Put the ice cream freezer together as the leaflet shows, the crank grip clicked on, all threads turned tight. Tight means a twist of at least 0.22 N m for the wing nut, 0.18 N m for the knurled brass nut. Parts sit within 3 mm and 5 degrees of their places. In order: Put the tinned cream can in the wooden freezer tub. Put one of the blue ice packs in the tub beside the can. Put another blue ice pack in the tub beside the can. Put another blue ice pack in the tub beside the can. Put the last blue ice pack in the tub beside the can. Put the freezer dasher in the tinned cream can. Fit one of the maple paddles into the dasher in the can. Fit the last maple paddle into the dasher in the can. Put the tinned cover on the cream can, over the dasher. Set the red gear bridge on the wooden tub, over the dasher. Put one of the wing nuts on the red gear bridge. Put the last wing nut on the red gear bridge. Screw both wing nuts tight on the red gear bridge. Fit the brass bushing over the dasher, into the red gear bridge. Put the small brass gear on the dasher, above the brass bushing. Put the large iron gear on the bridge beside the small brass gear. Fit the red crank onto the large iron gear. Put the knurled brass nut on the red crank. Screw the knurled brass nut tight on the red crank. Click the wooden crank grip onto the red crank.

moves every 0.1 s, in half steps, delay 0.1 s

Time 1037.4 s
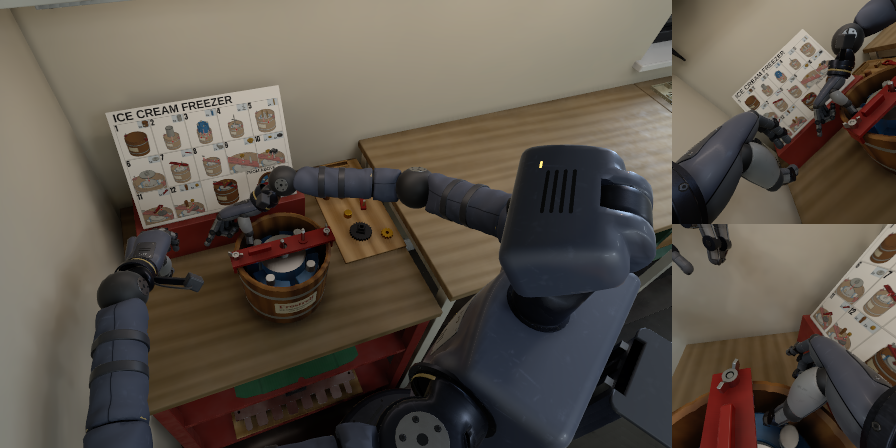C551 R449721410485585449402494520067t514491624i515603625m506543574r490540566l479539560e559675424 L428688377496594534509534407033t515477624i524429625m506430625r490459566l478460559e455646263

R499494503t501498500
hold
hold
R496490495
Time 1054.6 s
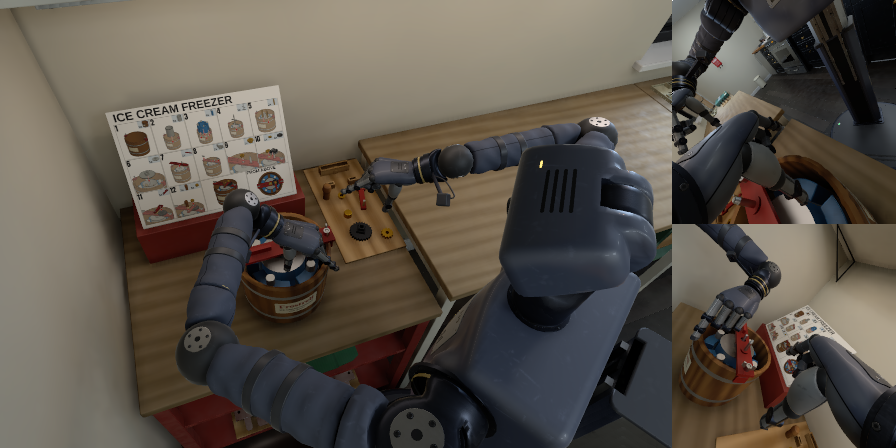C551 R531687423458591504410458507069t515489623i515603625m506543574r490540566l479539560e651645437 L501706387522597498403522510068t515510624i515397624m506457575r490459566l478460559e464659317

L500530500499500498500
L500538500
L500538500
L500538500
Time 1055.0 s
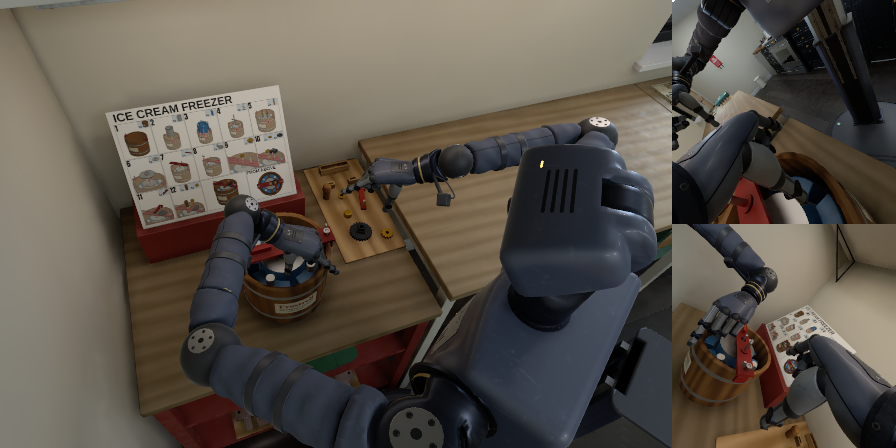C551 R531687423458591504410458507069t515489623i515603625m506543574r490540566l479539560e651645437 L501711387523597498403523510068t515510624i515397624m506457575r490459566l478460559e465662317

L501536497
L499530498e503508501
L500524500
L500518500
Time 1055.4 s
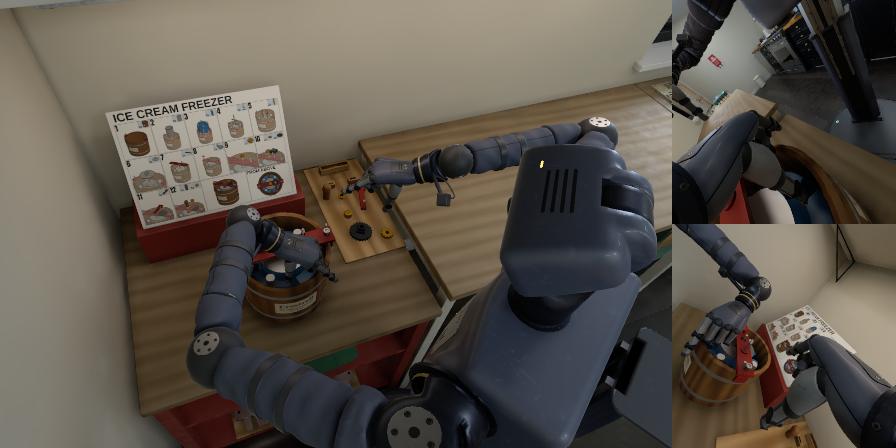C551 R531687423458591504410458507069t515489623i515603625m506543574r490540566l479539560e651645437 L501718387523597498403523510068t515510624i515397624m506457575r490459566l478460559e466666317

L500512500
L500508500
L498506501
L498506501
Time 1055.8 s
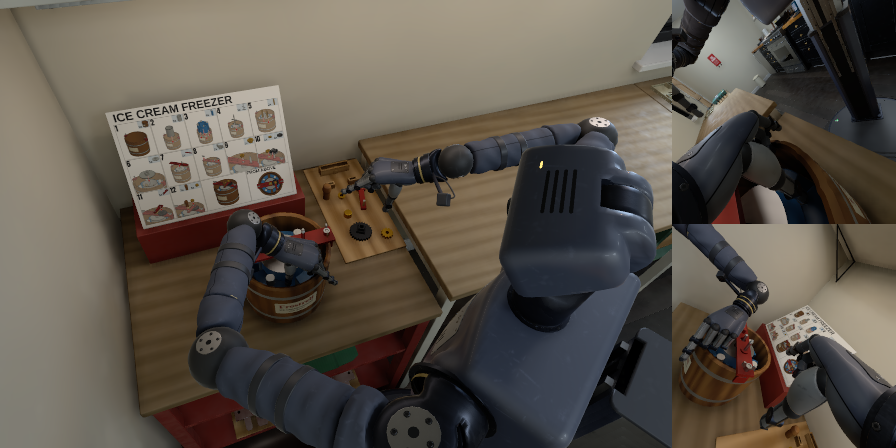C551 R531687423458591504410458507069t515489623i515603625m506543574r490540566l479539560e651645437 L501721387523597498403523510069t515510624i515397624m506457575r490459566l478460559e467667318

L497508499t499500500
hold
hold
L496508501
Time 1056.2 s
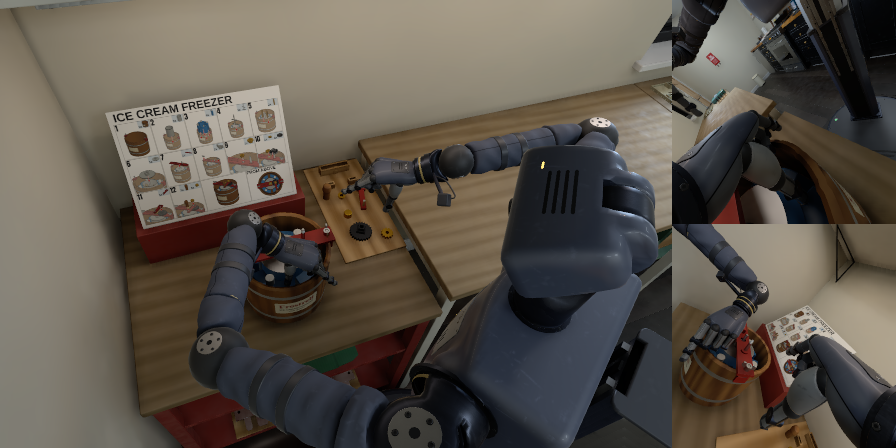C551 R531687423458591504410458507069t515489623i515603625m506543574r490540566l479539560e651645437 L501722387522598498403522510069t515511623i515397624m506457575r490459566l478460559e467667318

hold
L496508499
L494508500t498500500
L493508498
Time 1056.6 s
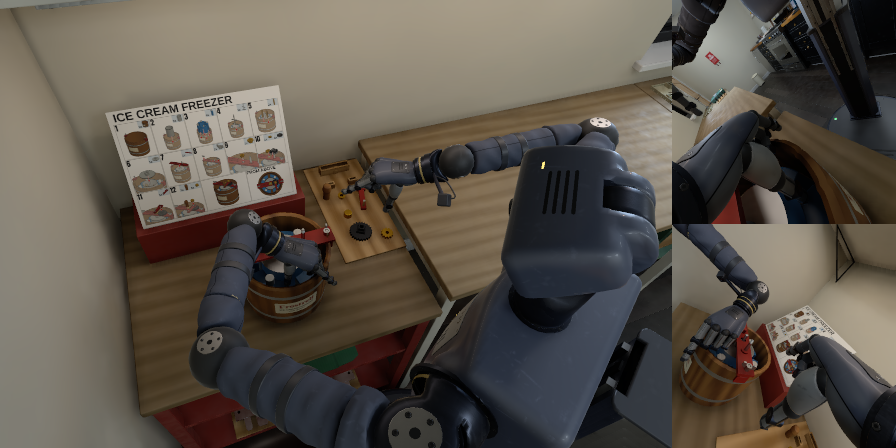C551 R532687423458591504410458507069t515489623i515603625m506543574r490540566l479539560e651645437 L501721387522598498403522510068t516510624i515397624m506457575r490459566l478460559e467666318

L494508500
L496508499t498502499
Lt498503499
Lt498504499
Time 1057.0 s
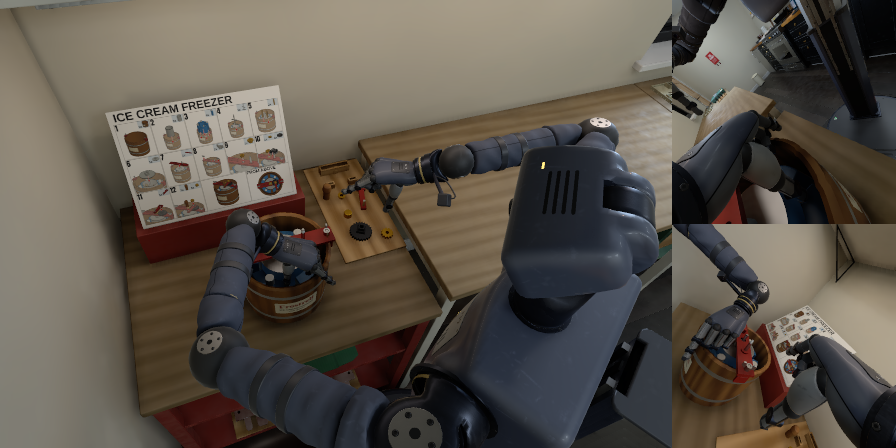C551 R531687423458591504410458507069t515489623i515603625m506543574r490540566l479539560e651645437 L500721387522598498403522510067t515509624i515397624m506457575r490459566l478460559e467666318

hold
Lt498504499
L496508499t498504499
Lt499504499
L497508497
L497506497
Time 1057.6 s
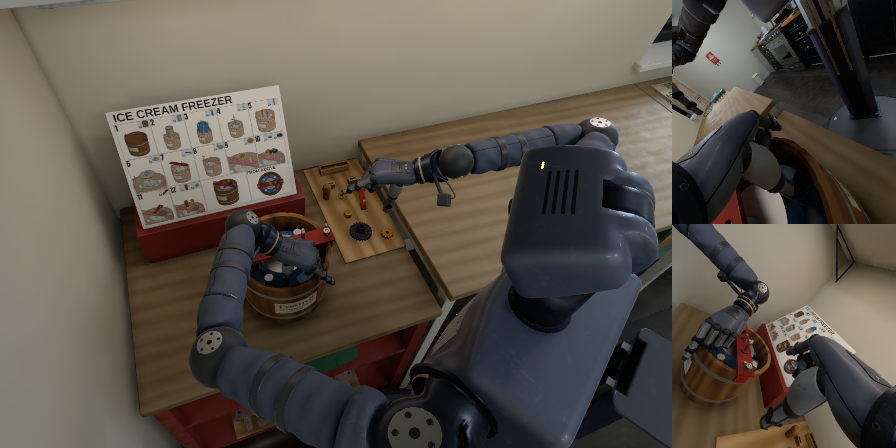C551 R531687423458591504410458507069t515489623i515603625m506543574r490540566l479539560e651645437 L500722387522598498403522510070t514511623i515397624m506457575r490459566l478460559e467667318

hold
hold
hold
L499504498t501501500
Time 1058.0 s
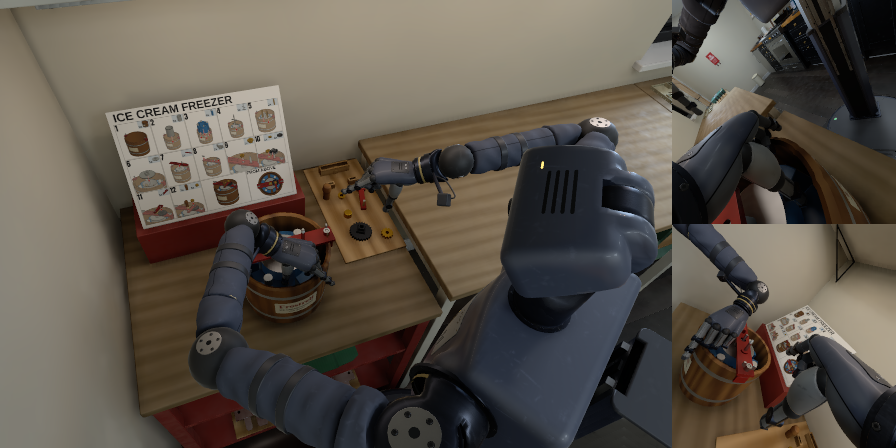C551 R531687423458591504410458507069t515489623i515603625m506543574r490540566l479539560e651645437 L499722387522598498403522510070t514512623i515397624m506457575r490459566l478460559e467667318

L499502498
Lt502499500
L500500500
L500498500t502498501
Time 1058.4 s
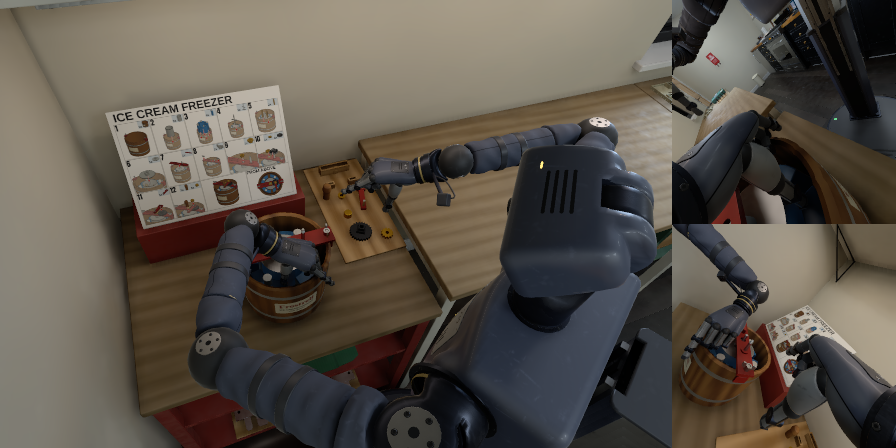C551 R531687423458591504410458507069t515489623i515603625m506543574r490540566l479539560e651645437 L499721387522597498403522510071t514513622i515397624m506457575r490459566l478460559e467667318

L502496499t502497501
L502496499t502497501
L499494498t501498501
L499488498t499500500
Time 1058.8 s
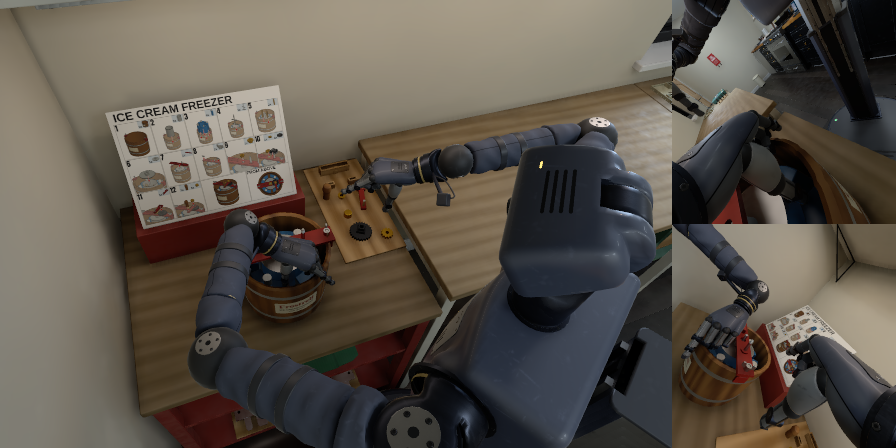C551 R531687423458591504410458507069t515489623i515603625m506543574r490540566l479539560e651645437 L499721387523597498403523510068t516510623i515397624m506457575r490459566l478460559e467667318

L500478500
L500470500
L500466500
L500464500e492476496
